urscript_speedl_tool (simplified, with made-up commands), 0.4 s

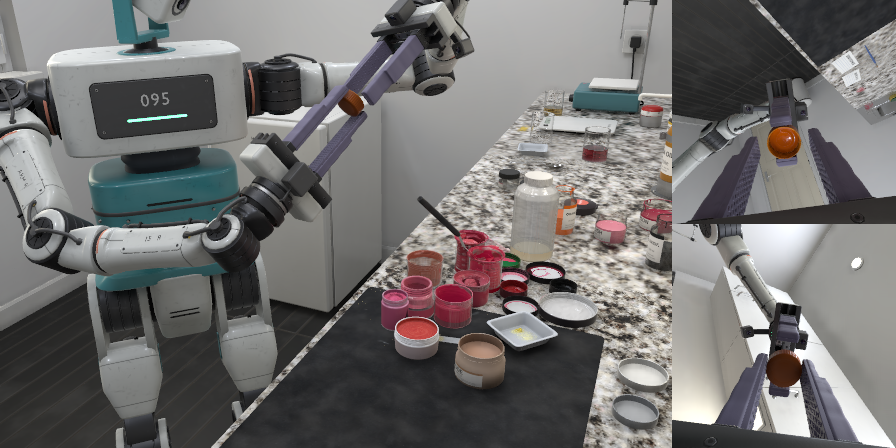R 10 193 883, 62 -56 56, -55 -81 -20, 38. L 27 179 898, -61 56 -56, 56 -18 -80, 56. Camera 508, -1 39 92, 100 3 0

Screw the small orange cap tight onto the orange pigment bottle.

right: speedl(in_tool([0.020, 0.016, -0.021, 0.32, -0.07, -0.17]), a=5)
right: rq_move(193)
left: speedl(in_tool([0.069, -0.002, -0.109, -0.14, 0.11, 0.42]), a=5)
left: rq_move(136)
